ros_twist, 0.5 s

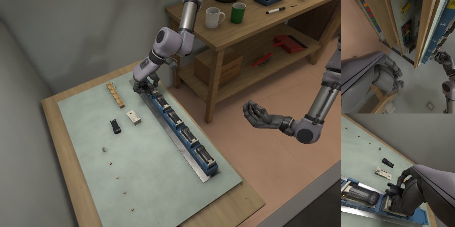R 193 -459 84, 1 -3 -100, 67 -75 3, 10, tips 15 28 108, 22 62 110, 5 45 63, -12 42 56, -28 40 51. L 100 -61 41, -45 -80 40, -11 50 86, 10, tips 15 -34 124, 22 -59 125, 5 -59 125, -12 -60 122, -31 -61 110. Base. Camera 716 -111 707, -56 -27 -78, -37 93 -5

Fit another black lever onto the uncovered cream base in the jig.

right_twist: {linear: {x: -0.055, y: -0.003, z: -0.003}, angular: {x: 0.00, y: 0.00, z: 0.02}}
right_gripper: {position: 0.000}
right_thumb: {thumb_x: 0.000, thumb_y: 0.000, thumb_z: 0.000}
right_index: {index_x: 0.000, index_y: 0.000, index_z: 0.000}
right_middle: {middle_x: 0.000, middle_y: 0.000, middle_z: 0.000}
right_ring: {ring_x: 0.000, ring_y: 0.000, ring_z: 0.000}
right_little: {little_x: 0.000, little_y: 0.000, little_z: 0.000}
left_twist: {linear: {x: 0.000, y: 0.000, z: 0.000}, angular: {x: 0.00, y: 0.00, z: 0.00}}
left_gripper: {position: 0.010}
left_thumb: {thumb_x: 0.000, thumb_y: 0.000, thumb_z: 0.000}
left_index: {index_x: 0.000, index_y: 0.000, index_z: 0.000}
left_middle: {middle_x: 0.000, middle_y: 0.000, middle_z: 0.000}
left_ring: {ring_x: 0.000, ring_y: 0.000, ring_z: 0.000}
left_little: {little_x: 0.000, little_y: 0.000, little_z: 0.000}
cmd_vel: {linear: {x: 0.000, y: 0.000}, angular: {z: 0.000}}
